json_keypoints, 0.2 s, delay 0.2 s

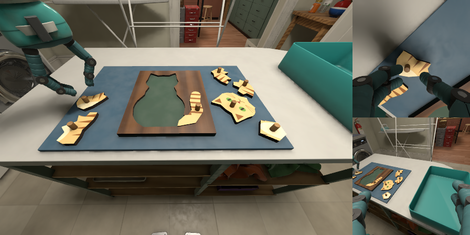R 216 -500 330, 79 45 -42, 47 -88 -6, 126, tips 0 -75 146, 12 74 147, -12 74 147. L 434 241 70, -1 0 -100, 71 -70 -1, 26, tips 0 22 146, 12 -21 147, -12 -21 146. Base. Head 0 50. Camera 185 0 240, 64 0 -77, 0 -100 0
{"right": {"points": [120.9, -553.8, 380.3, 181.8, -435.8, 334.4, 250.1, -564.8, 326.1], "thumb": [0.0, -74.9, 145.6], "index": [11.5, 73.6, 146.7], "middle": [-11.5, 73.6, 146.7]}, "left": {"points": [436.2, 241.2, 189.8, 450.8, 224.9, 69.6, 418.1, 257.4, 70.1], "thumb": [0.0, 22.1, 145.6], "index": [11.5, -21.2, 146.7], "middle": [-11.5, -20.9, 146.4]}, "base": [0.0, 0.0, 0.000], "head": [-0.001, 0.873]}

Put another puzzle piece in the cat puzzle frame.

{"right": {"points": [121.0, -553.9, 380.5, 181.9, -436.0, 334.5, 250.2, -564.9, 326.3]}, "left": {"points": [436.3, 242.0, 185.0, 451.4, 226.5, 64.7, 418.4, 259.0, 65.3], "thumb": [0.0, 22.2, 145.6], "index": [11.5, -21.1, 146.7], "middle": [-11.5, -20.7, 146.3]}}
